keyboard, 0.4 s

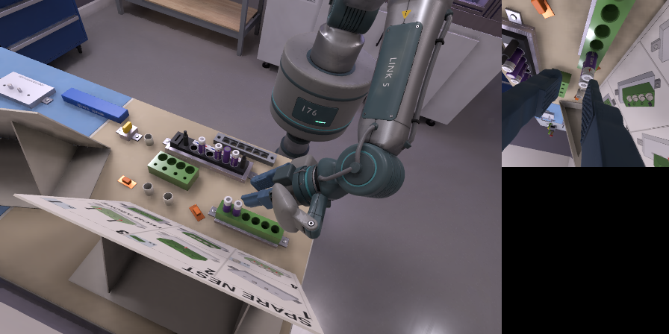R 70 481 288, -59 78 23, -36 0 -93, 29. Base. Camera 605, 11 79 61, 99 -14 0

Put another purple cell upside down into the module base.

> d5 f19 s15 i4 j9
